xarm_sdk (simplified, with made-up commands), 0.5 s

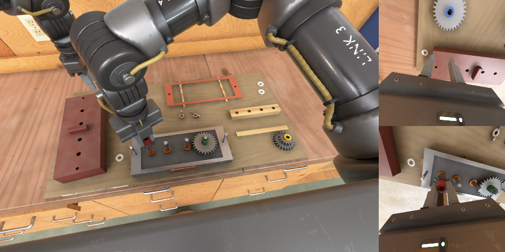R 373 73 137, 0 0 -100, 45 -89 0, 22. L 632 252 145, 0 0 -100, -100 -1 0, 35. Base. Head -9 57. Camera 120 -12 568, 54 -9 -84, -16 -99 0
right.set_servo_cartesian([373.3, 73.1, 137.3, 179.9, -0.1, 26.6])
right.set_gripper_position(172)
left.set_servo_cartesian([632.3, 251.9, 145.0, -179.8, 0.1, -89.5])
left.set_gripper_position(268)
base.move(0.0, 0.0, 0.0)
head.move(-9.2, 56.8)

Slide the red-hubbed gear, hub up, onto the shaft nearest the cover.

right.set_servo_cartesian([373.0, 73.6, 125.6, 179.7, -0.2, 26.6])
right.set_gripper_position(0)
left.set_servo_cartesian([632.0, 252.1, 145.1, -179.9, 0.0, -89.3])
